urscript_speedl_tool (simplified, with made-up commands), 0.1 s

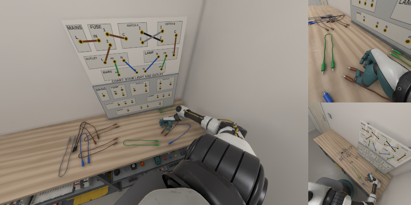R 76 723 462, -32 85 -42, -77 2 63, 11, tips 17 28 106, 18 66 108, 7 43 74, -10 40 66, -21 39 59. Base. Head -43 43. Camera 750, 0 68 73, 100 0 0

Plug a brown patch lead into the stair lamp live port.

speedl(in_tool([-0.004, -0.001, 0.007, 0.00, 0.00, 0.00]), a=5)
rq_move(224)
set_thumb([0.000, 0.000, 0.000])
set_index([0.000, 0.000, 0.000])
set_middle([0.000, 0.000, 0.000])
set_ring([0.000, 0.000, 0.000])
set_little([0.000, 0.000, 0.000])
set_base([0.000, 0.000, 0.00])
set_head([0.00, 0.00])
